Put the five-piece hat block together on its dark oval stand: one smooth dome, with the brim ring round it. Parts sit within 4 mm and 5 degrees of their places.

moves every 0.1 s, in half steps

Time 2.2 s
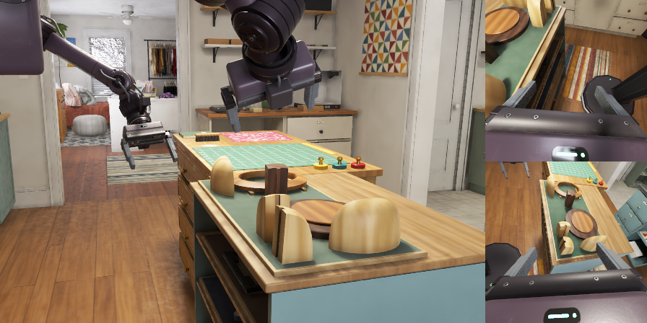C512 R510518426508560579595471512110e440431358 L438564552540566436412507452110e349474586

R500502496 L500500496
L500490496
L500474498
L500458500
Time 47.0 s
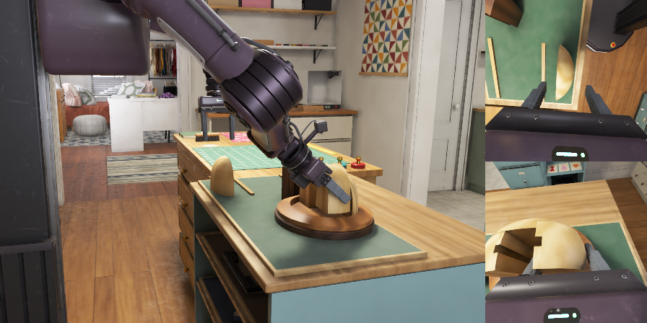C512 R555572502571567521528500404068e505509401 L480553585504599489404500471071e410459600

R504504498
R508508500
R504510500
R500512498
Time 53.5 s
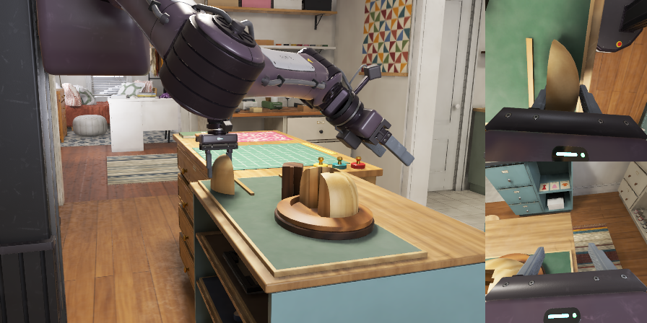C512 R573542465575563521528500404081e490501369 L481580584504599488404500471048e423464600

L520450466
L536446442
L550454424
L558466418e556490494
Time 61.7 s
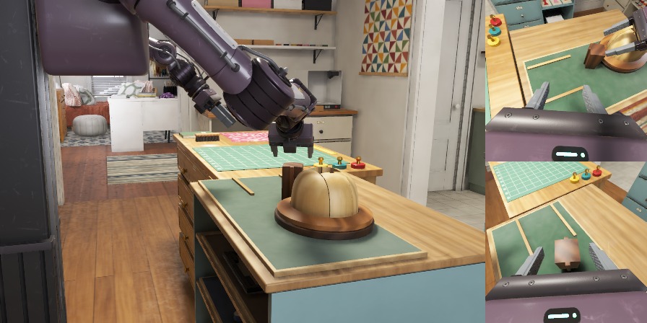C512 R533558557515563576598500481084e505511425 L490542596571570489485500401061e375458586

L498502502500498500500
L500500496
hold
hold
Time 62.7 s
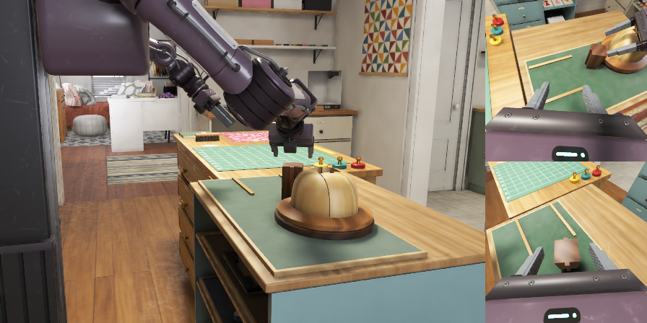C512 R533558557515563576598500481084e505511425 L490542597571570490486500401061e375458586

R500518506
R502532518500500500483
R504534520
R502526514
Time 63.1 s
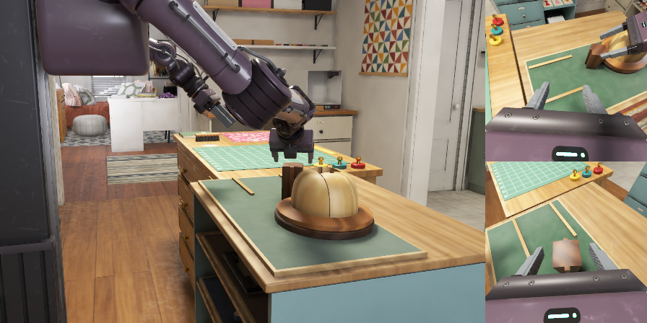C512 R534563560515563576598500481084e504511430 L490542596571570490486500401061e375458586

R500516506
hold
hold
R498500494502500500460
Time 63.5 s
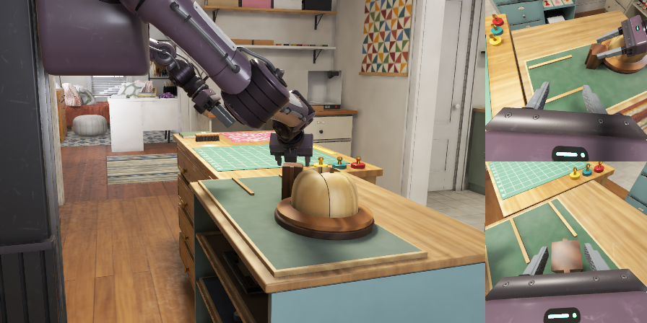C512 R534566562515563576598500481067e504511432 L490542597571570490486500401061e375458586

R498500496502500500460
R498500496500500500460
R498500496500500500490
R498500496500500500490
R498500496500500500490
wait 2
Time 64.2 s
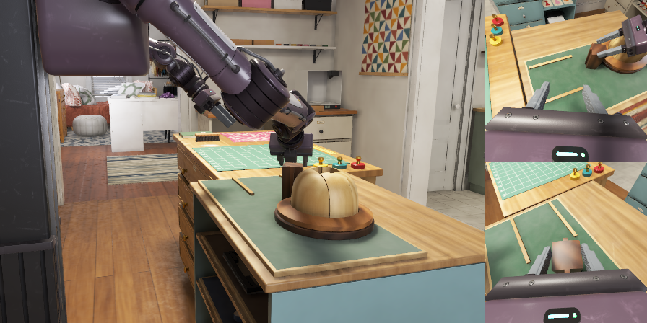C512 R534565562515563576598499481055e504511431 L490542597571570490486500401061e375458586

hold
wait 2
R498482496
R498458494
R502428488502498500500
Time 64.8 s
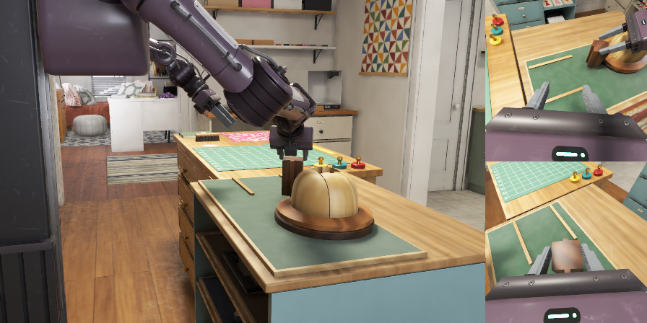C512 R534559561515563576598500481055e505510430 L490542597571570490486500401061e375458586

R504412478500494500500
R510406464500490500500e522472506
R514412448502486500500
R518424432502480500500
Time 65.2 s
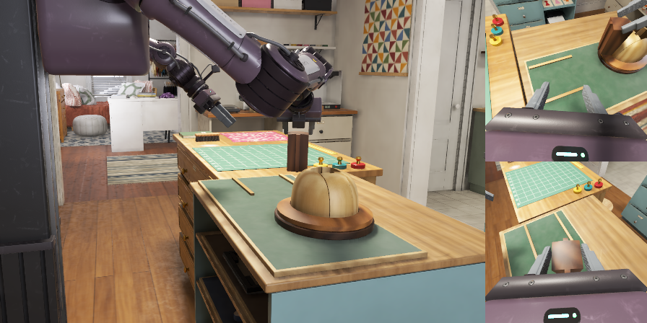C512 R537540553508563577599499490055e510506423 L490542597571569490486500401061e375458586

R522436422500476500500
R526448414500472502500
R526458408500470502500
R528468404502470500500
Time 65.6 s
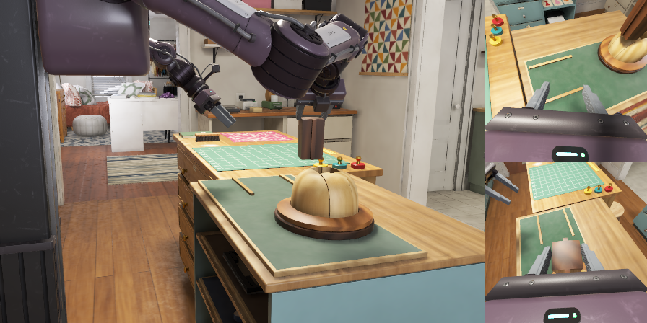C512 R542529535492563577599500511055e516498412 L490542597571570490486500401061e375458586

R528478404502470500500
R524496412500474500500
R520512428500478500500
R512524454502486500500
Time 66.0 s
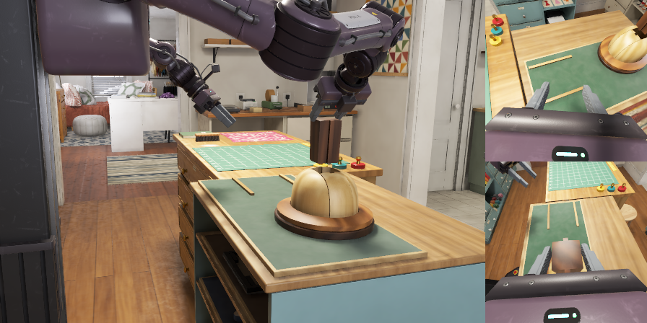C512 R548529518478563575596499529055e518491404 L490542596571570490486500401061e375458586

R504526480
R500518492500498500500e504506532
hold
hold
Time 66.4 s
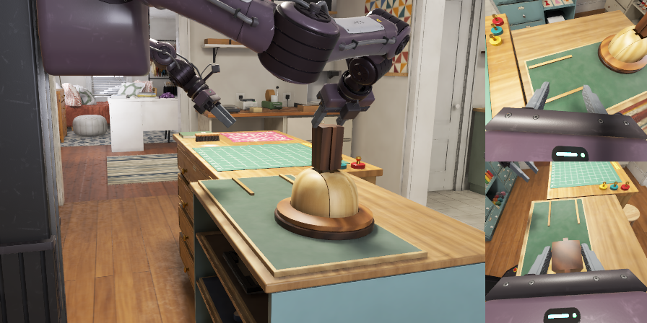C512 R548532517477563574595499530055e518492403 L490542597571570490486500401061e375458586

hold
L500500496
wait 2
R498502496
R496504496
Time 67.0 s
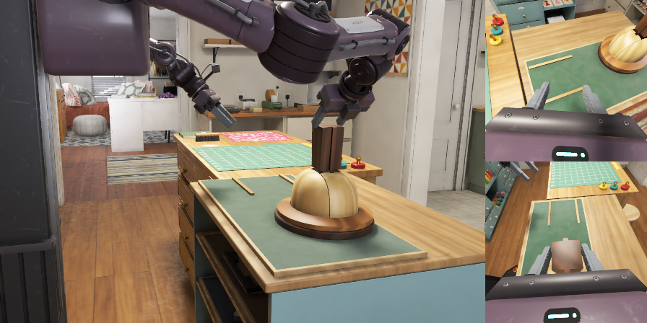C512 R548532517477563574595499530055e518492403 L490542597571570490486500401061e375458586

R496506496500502500500
R498506496
R500508496
R500510496
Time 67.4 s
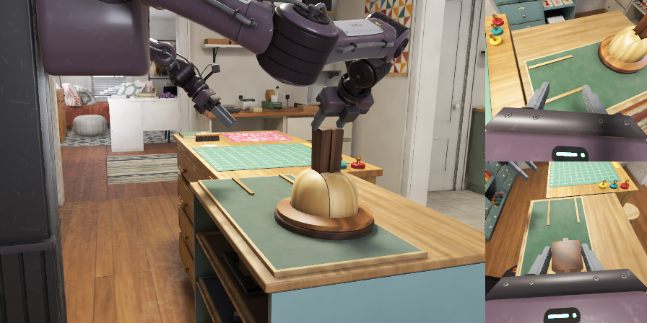C512 R548533517478563574596499529055e517493403 L490542597571570490486500401061e375458586

R498510496
R498508496
hold
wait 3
R498500498
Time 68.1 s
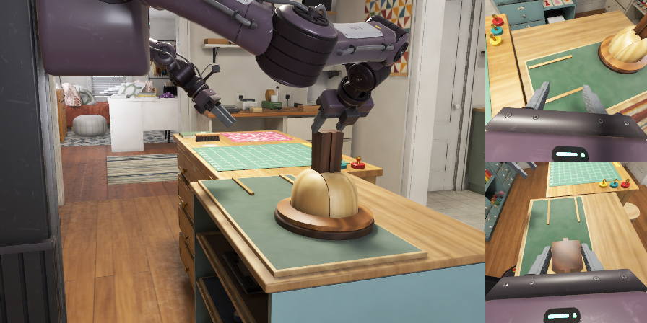C512 R548535517478563574596499529055e517494403 L490542597571570490486500401061e375458586

hold
R498500498
hold
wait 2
R498516496
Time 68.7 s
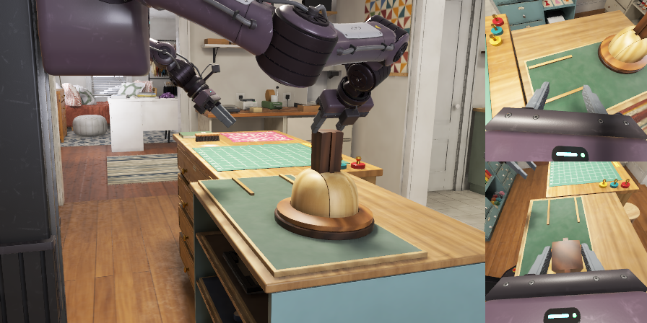C512 R548535517478563574596499529055e517494403 L490542597571570490486500401061e375458586

R498534496
R498546496
R498550498
R498554498
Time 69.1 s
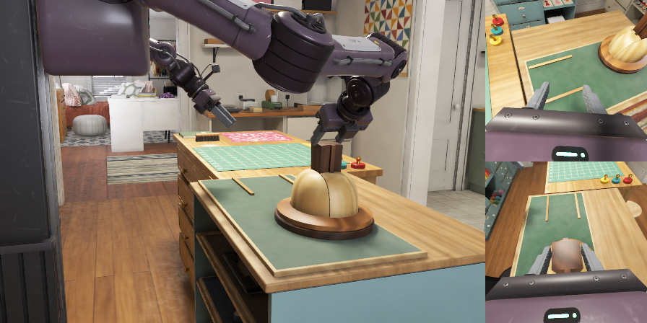C512 R548543517478563574596499529055e516496405 L490542597571570490486500401061e375458586

R498552496
R498546496
R498540496
R498530496
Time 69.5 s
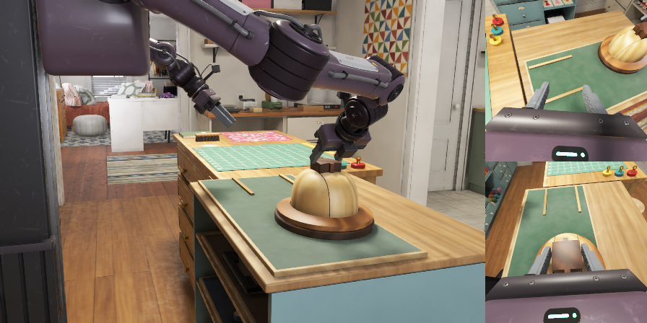C512 R548554517477563574596499530055e515499407 L490542597571570490486500401061e375458586

R498522496
R498512496
hold
hold
R498500496502500500513
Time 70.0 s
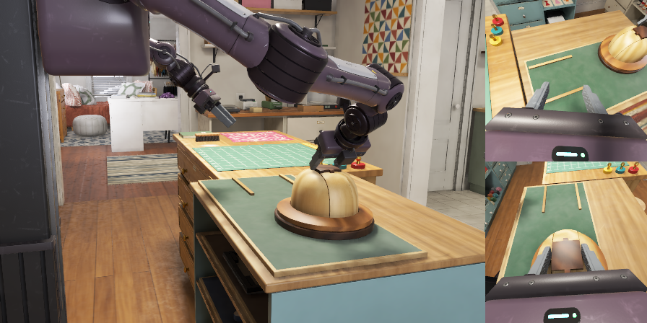C512 R548557517478563574596499529055e514499407 L490542597571570490486500401061e375458586

hold
hold
hold
hold
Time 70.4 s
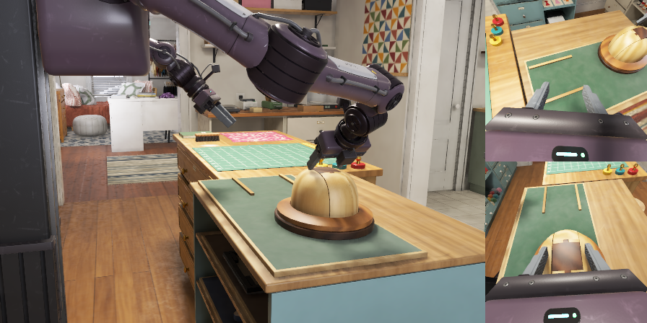C512 R548557517478562575596499530068e514499407 L490542597571570490486500401061e375458586

hold
R500500496
R500486494
R500468490
R504446474
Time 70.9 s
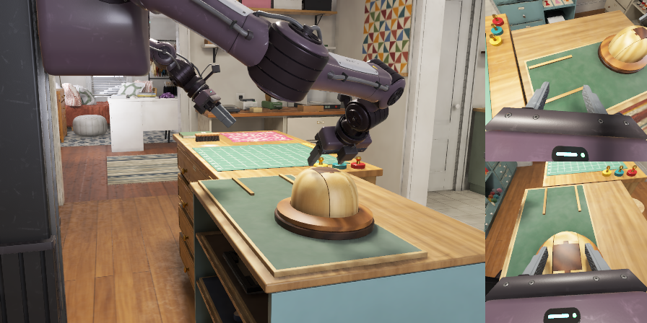C512 R548555517478562575596499529068e515498406 L490542597571570490486500401061e375458586

R508430460
R512424450500500500500
R512428448e508478490
R512436452
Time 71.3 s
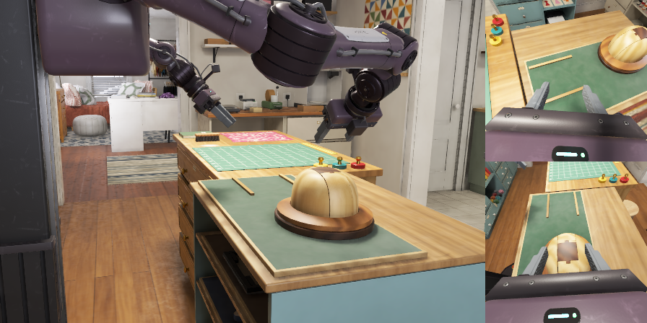C512 R551537507478563575596499529068e515493397 L490542597571569490486500401061e375458586

R510450460
R506464470
R504478480e512482510
R502490488
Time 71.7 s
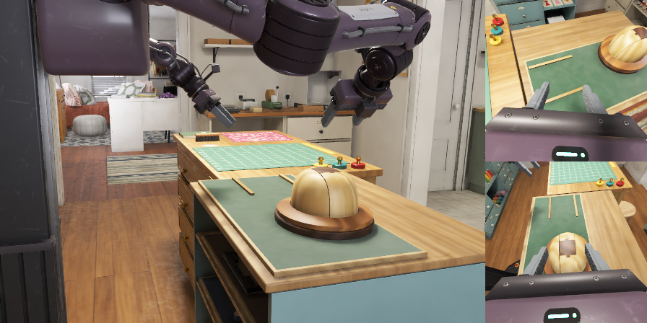C512 R553529501478563575596499529068e516489392 L490542597571570490486500401061e375458586

hold
hold
R498502498
hold
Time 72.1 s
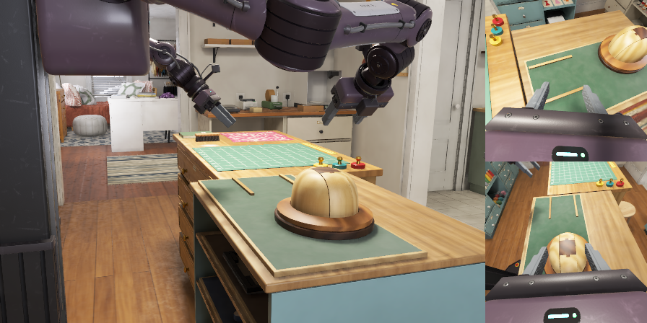C512 R553528500478563575596499529068e516489392 L490542597571570490486500401061e375458586

hold
hold
hold
hold
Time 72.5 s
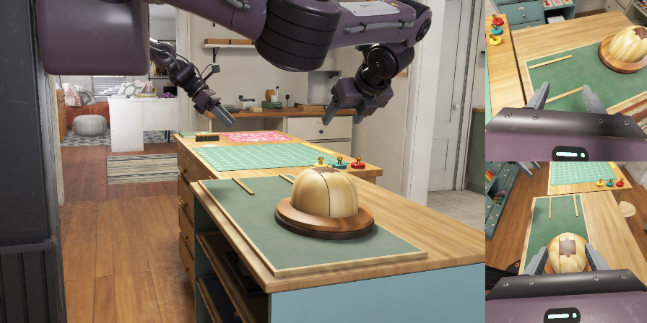C512 R553528500478563575596499529068e516489392 L490542597571570490486500401061e375458586

done
